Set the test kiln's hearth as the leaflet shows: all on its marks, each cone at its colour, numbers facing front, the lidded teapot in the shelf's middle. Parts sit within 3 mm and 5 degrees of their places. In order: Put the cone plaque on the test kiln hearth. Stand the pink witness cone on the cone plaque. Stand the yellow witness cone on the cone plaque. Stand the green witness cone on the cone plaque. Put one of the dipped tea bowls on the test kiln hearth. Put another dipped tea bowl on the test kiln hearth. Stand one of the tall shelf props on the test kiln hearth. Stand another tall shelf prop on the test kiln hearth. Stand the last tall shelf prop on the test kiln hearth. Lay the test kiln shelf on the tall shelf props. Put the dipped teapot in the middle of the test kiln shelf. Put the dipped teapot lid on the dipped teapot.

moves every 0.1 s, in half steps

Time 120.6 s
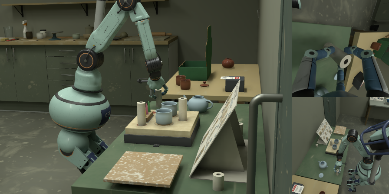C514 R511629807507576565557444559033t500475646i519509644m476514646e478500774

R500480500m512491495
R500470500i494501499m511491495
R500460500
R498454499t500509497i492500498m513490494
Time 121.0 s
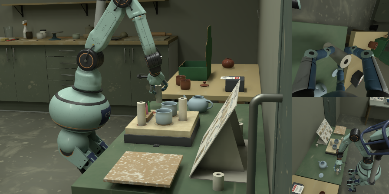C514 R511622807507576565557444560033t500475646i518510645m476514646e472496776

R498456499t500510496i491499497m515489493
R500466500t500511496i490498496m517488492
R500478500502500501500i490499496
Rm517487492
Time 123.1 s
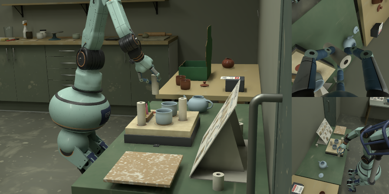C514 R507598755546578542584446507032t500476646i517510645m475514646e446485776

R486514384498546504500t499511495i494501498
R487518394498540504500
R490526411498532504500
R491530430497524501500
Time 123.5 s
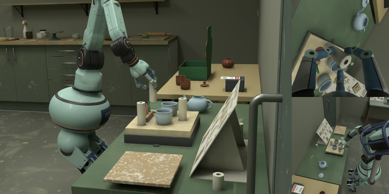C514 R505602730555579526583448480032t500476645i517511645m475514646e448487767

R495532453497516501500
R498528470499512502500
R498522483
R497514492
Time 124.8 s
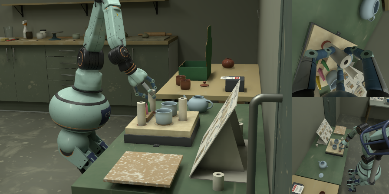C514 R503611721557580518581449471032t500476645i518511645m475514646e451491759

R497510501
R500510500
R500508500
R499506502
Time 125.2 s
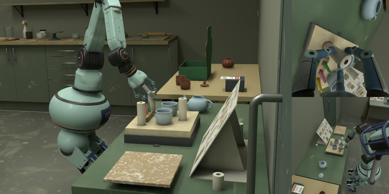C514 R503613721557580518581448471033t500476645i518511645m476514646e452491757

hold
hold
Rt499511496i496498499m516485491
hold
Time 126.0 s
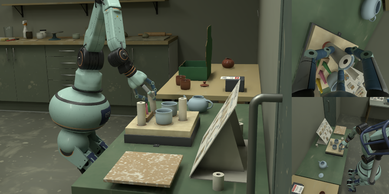C514 R503613721558579518580448471034t500474646i517512646m478516646e452492757

Rt500495500i504503500m495502500
Rt500488500i513507501m488505500
Rt500490500i513506501m489504500
Rt500494501
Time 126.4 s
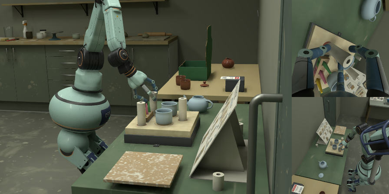C514 R503613721558579518580448471058t500463646i529518646m466520646e452492757

Ri505501500m499500500
Ri503500500m502499500
hold
hold
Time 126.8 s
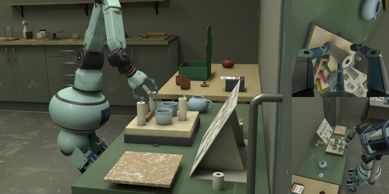C514 R503613721558579518580448471060t500462647i532519646m467519646e452492757

hold
Rt500507500i495497501m504497501
Rt500513500i490494501m509494501
Rt500513499i490494500m510494500
Rt500513500i489493500
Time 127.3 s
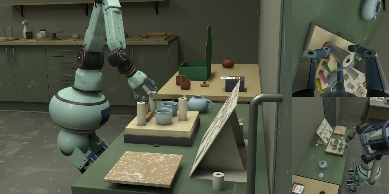C514 R503613721558579518580448471041t500474647i525514647m474515647e452492757

Rt500505500i490494500m498501500
Rt500501500i498499499m500500499
Rt500503497i494498496m511494496
Rt500508496i489495493m517491494
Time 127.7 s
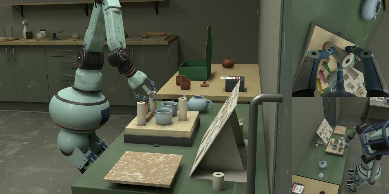C514 R503613721558579518580448471034t500479646i521511647m473515647e452492757

R500498500t500512495i484492492m520489492
R500494500i485494493
R500490500
R500488500i486496494m519490492
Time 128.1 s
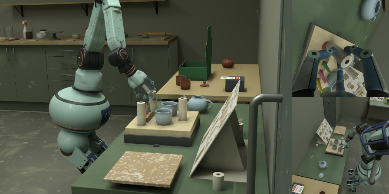C514 R503612721558579518580448471030t500481645i519508645m474514647e452491758

R500484500
R498484499i486497495
R498488499
R500494500
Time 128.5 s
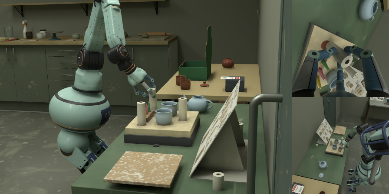C514 R503609721558579518580448471030t500481645i519508645m474514647e450490760

hold
hold
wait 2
R498502499498500504500
R496504498499500506500
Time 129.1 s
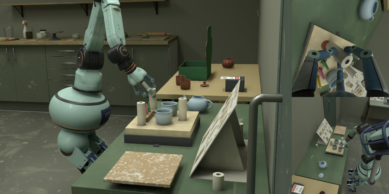C514 R503610721557580518581449471030t500481645i519508645m474514647e450490760

R496506498498500508500i486498494m519489491
R496510498498500508500
R497510501497500505500
R497510501498500504500
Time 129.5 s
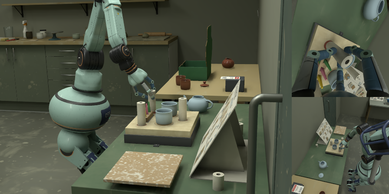C514 R502612720553583517583453472030t500481645i519509645m474514647e451490760

R498506499
R500504500
R500502500
hold
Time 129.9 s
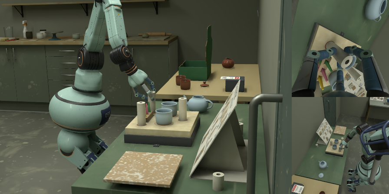C514 R502613720552584517584453472030t500481645i519509645m474514647e452491759

hold
Rt500507497i490498496m515492494
Rt500502499i496500499m505497498
Rt500499500i501501500m499500500
Rt500497500i503502500m498501500
Rt500495500i504503500m497503500
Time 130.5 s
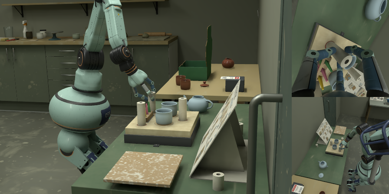C514 R502613720552584516584453472034t500479646i520509645m471514647e452491759

Rt500482500i514509500m490508499
Rt500485501i512509501m492506500
Rm497502500
Ri503503501m502499500
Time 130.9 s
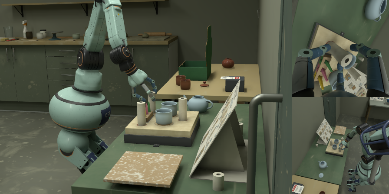C514 R502613720552584516584453472061t500463646i533519646m464520647e451490759

hold
Rm502499500
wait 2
Rt500512500i490494500m510495500
Ri489494500m511494500
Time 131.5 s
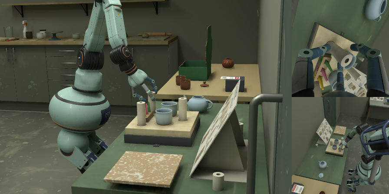C514 R502613720552584516584453472055t500465647i531518647m468518647e452490759

Rt500512500i489494500m511494500
Rt500512500i489494500m508496500
Rt500501500i498499499m502499499
Rt500503497i494496496m507496496
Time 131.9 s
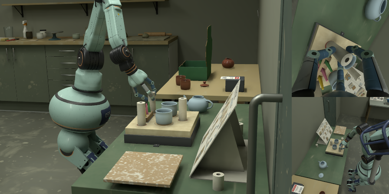C514 R502613720552584516584453472035t500477648i522513648m476514648e451490759

Rt500505496i490494494m512492494
Rm511493495
R500498500i492497497m510494496
R500494500i492498497
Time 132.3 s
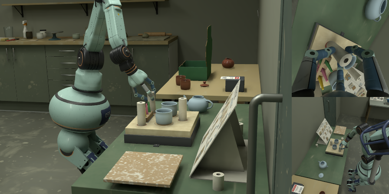C514 R502613720552584516584453472033t500477646i521511645m477513646e451490759

R500490500
R500486500
R500484500
R500486500
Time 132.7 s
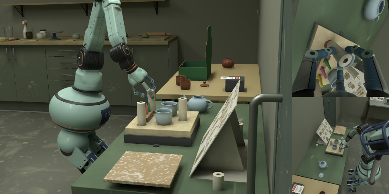C514 R502610720552584516584453472032t500477646i520510645m477513646e450489761

R500490500t500507497i491498497m512493495
Rt500509496i489497496m514492494
Rt500510496i488496495m516491493
Ri488496495
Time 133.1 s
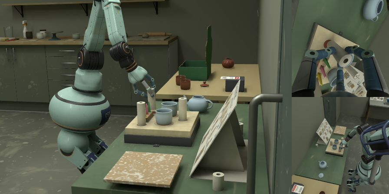C514 R502609720552584516584453472032t500478645i520511645m477512646e450489762

hold
R500500500
Ri488497495
hold
hold
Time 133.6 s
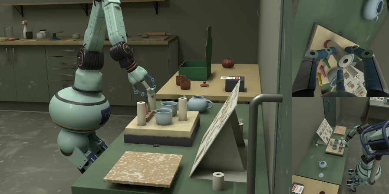C514 R502609720552584516584453472031t500478645i520511645m477513646e450489762

R501502498498500504500
R502504496498500508500
R504508497497500510500
R503510499497500510500
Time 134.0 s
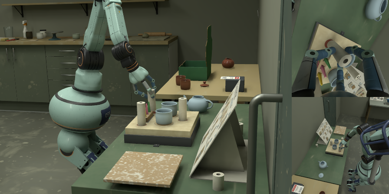C514 R502610720548586515586457473031t500478645i520511645m477512646e451489762

R503510499498500508500
R501508498
R501506498
R500504500i489498496m516490492
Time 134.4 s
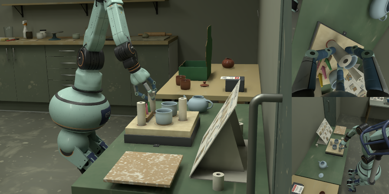C514 R503612720545588515587460473031t500478645i520511645m477512646e452490761

R500502500
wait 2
R500500500t500507497i492498497m513493494
Rt500502499i497499499m504498498
Rt500499500i501501500m499500500
Rt500497500i503502500m497501500
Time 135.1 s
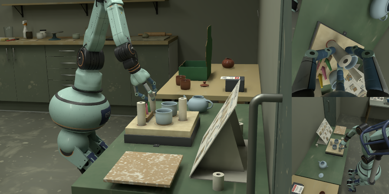C514 R503613720545588515587460473033t500477645i520511645m476513646e452490761

Rt500495500i504503500m496502500
Rt500486501i511507501m490506500
Rt500488501i510506501m493505500
Rm496504500
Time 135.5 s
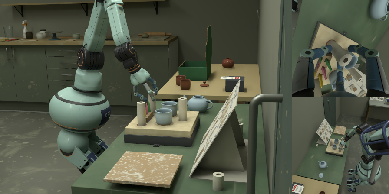C514 R503613720545588515587460473054t500465646i529517646m468517647e452490761

hold
hold
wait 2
R496494500
R492484498
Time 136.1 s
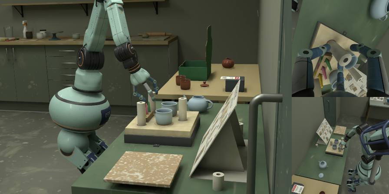C514 R502612720545588515587460473059t500463646i532519646m467519646e452490762

R487470495
R483456493
R480444494
R480436494
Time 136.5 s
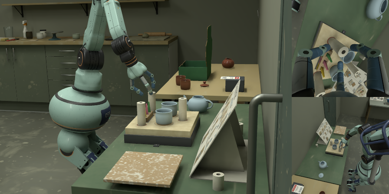C514 R499603718545588514587460473059t500463646i532519646m467519646e447487767

R485436494
R490438497
R496450500
R500466500
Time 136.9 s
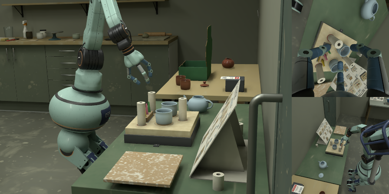C514 R496590718545588514587460473059t500463646i532519646m467519646e443484775

R500484500
hold
hold
hold
B500499500
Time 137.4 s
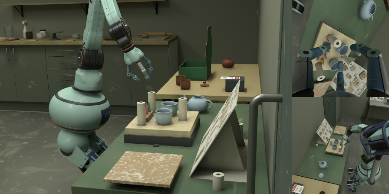C514 R496588718545588515587460473059t500463646i532519646m467519646e442484776

B499496500
B497493500
R499500497 B496490500
B495488500
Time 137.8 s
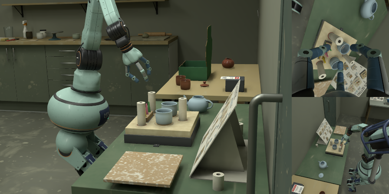C514 R495588715545588515587460473059t500463646i532519646m467519646e441484774

B493485500
B492483500
B491480500
B491477500
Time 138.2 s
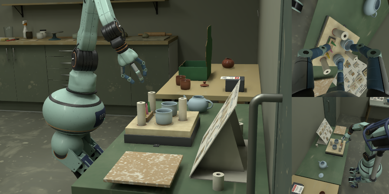C514 R490588709545588514587460473059t500463646i532519646m467519646e436484767

B490475500
B489474500
B488472500
B487470500
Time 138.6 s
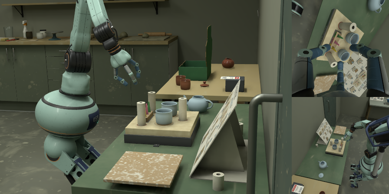C514 R481588697545588514587460473059t500463646i532519646m467519646e429484757

B486467500
B485465500
B485465500
B484464500
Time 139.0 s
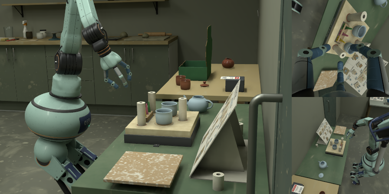C514 R472588684545588515587460473059t500463646i532519646m467519646e419484744

B484463500
B484462500
B483461500
B483460500
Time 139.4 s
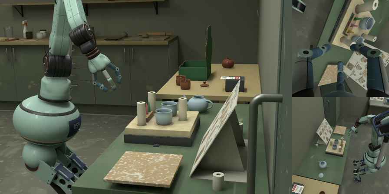C514 R462588671545588515587460473059t500463646i532519646m467519646e408484730

B483460500
B483461500
B483461500
B484462500
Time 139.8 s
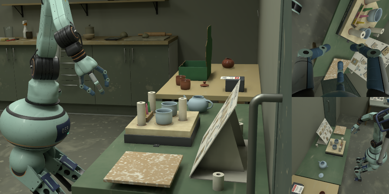C514 R451588656545588515587460473059t500463646i532519646m467519646e397484714

B484462500
B484463500
B484463500
B485464500
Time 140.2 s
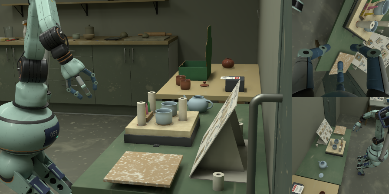C514 R439588640545588515587460473059t500463646i532519646m467519646e386484700

B486466500
B486468500
B487469500
B488471500
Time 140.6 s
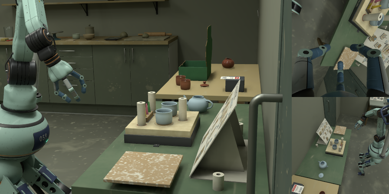C514 R431588629545588515587460473059t500463646i532519646m467519646e377484687

B488473500
B489475500
B491478500
B492480500
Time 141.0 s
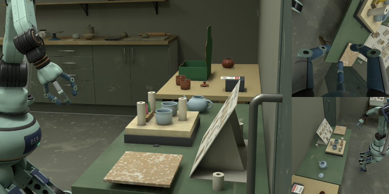C514 R423588618545588515587460473059t500463646i532519646m467519646e370484678

B492482500
B493485500
B495488500
B496491500
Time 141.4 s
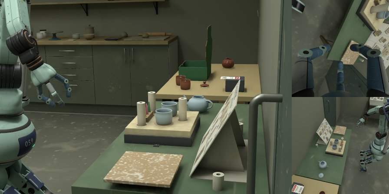C514 R419588613545588515587460473059t500463646i532519646m467519646e365484672

B497493500
B498495500
hold
hold
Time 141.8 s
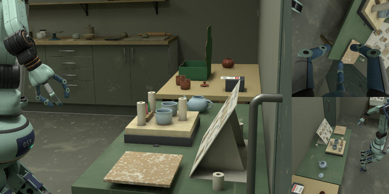C514 R418588611545588515587460473059t500463646i532519646m467519646e364484670

hold
hold
hold
R513490493495500493500
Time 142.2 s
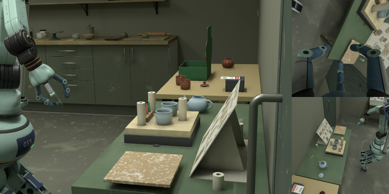C514 R418588611546588514587459473059t500463646i532519646m467519646e364484670

R529482483490500484500
R551482470488500471500
R570488460485500463500
R585504449483502459500
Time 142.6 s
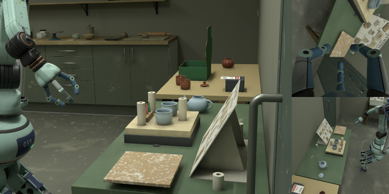C514 R431584604564577506576438478059t500462646i532519646m467519646e365485667

R589524445482504461500
R588544444479508467500
R580560447480512474500
R568572456481514484500
